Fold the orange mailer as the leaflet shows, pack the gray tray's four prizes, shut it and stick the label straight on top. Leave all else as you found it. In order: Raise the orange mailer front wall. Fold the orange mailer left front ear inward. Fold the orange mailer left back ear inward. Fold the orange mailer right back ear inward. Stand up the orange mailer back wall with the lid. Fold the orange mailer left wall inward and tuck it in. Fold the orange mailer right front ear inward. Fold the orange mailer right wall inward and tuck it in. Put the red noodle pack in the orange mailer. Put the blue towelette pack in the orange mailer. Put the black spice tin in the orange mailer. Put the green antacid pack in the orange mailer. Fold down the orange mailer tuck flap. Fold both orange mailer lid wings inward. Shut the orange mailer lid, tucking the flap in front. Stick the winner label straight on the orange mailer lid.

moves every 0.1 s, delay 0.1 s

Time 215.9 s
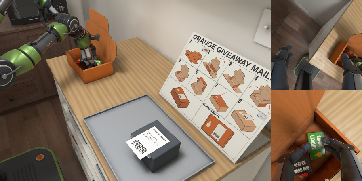C538 R449642485530595496487499401031t500476644i512521645m488527646e386598396 L390613541526595515587483454126t500576646i512426647m488426647e320601474

R499516499
R499510499t500507498i500496499m500490498
Rt500503500i500499500m500497500
Rt500499500i500501501m500501500
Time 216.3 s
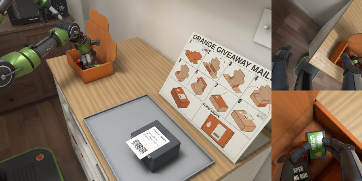C538 R449647485531595496487500401032t500475644i512522645m488527646e386598395 L390613541526595515587483454126t500576646i512426647m488426647e320601474

R500504498t500498500i500502501m500502500
Rt500498500i500504501m500503500
Rt500497500i500505501m500504500
Ri500506502m500503500
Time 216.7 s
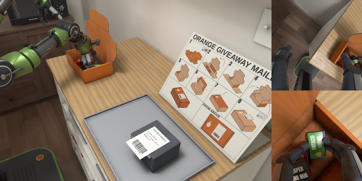C538 R449648485531595496488500401038t500472645i512523644m488530646e386598395 L390613541526595515587483454126t500576646i512426647m488426647e320601474

Ri500506502m500500499
Ri500505502m500499500
hold
Rm500497500
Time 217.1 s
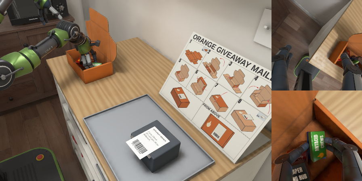C538 R449648485531595496487500401043t500470645i512528646m488532646e386599395 L390613541526595515587483454126t500576646i512426647m488426647e320601474

Rm500499500
hold
Ri500499500
hold
